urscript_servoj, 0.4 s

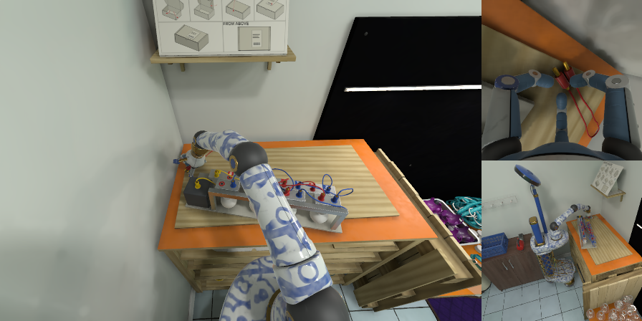R joints -18 64 15 59 2 36 23, 670 358 887, 24 37 -90, 97 -7 23, 28, tips 0 -22 133, 19 11 133, -19 11 133. Torso joints 571. Base. Head -3 46. Camera 21 147 1597, 70 -4 -72, -5 -100 0
servoj([-0.3197, 1.1159, 0.2681, 1.0228, 0.0299, 0.6358, 0.3979])
rq_move(205)
set_thumb([0.000, -0.022, 0.133])
set_index([0.019, 0.011, 0.133])
set_middle([-0.019, 0.011, 0.133])
set_torso([0.571])
set_base([0.000, 0.000, 0.0000])
set_head([-0.0523, 0.7995])

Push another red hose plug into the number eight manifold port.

servoj([-0.3205, 1.1320, 0.2678, 1.0171, 0.0297, 0.6258, 0.3946])
rq_move(204)
set_head([-0.0516, 0.8015])
